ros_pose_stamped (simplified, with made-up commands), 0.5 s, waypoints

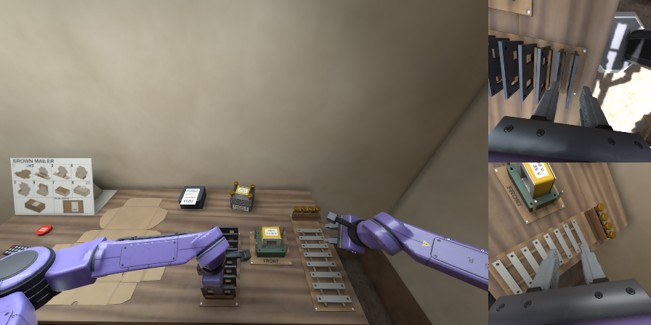R 429 -362 1038, 55 9 -83, 77 -43 47, 36. L 378 28 964, 3 -1 -100, -98 18 -3, 36. Base. Camera 138 -14 1565, 82 -13 -56, -16 -99 0
right_pose: {position: {x: 0.4285, y: -0.3622, z: 1.0377}, orientation: {x: 0.803, y: 0.521, z: 0.266, w: 0.119}}
right_gripper: {position: 0.0364}
left_pose: {position: {x: 0.3780, y: 0.0284, z: 0.9642}, orientation: {x: -0.641, y: 0.767, z: -0.014, w: 0.006}}
left_gripper: {position: 0.0359}
base: {forward: 0.0000, left: 0.0000, turn_left: 0.000}

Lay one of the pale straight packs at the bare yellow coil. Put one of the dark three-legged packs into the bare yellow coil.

right_pose: {position: {x: 0.2949, y: -0.3791, z: 0.9180}, orientation: {x: 0.765, y: 0.644, z: 0.000, w: 0.002}}
left_pose: {position: {x: 0.3748, y: 0.0307, z: 0.9607}, orientation: {x: -0.644, y: 0.765, z: -0.001, w: 0.000}}
